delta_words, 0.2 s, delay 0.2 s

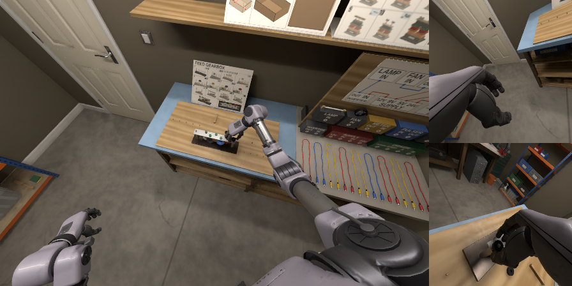R 116 745 425, 0 100 0, -98 0 -22, 31, tips 15 24 125, 23 70 125, 5 70 125, -11 40 66, -27 38 59. L -477 665 -10, 0 100 0, 49 0 -87, 44, tips 15 -18 124, 23 -76 126, 5 -76 125, -13 -76 122, -34 -77 109. Base. Head -29 62. Camera 871, 0 88 47, 100 0 0

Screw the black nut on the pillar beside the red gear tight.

R down 2 tipaway 0 close 1t500502500i500500500m500499500r500500500l500501500 L right 0 open 1t500501500i500500500r500500500l500500500 B500500500 E500499
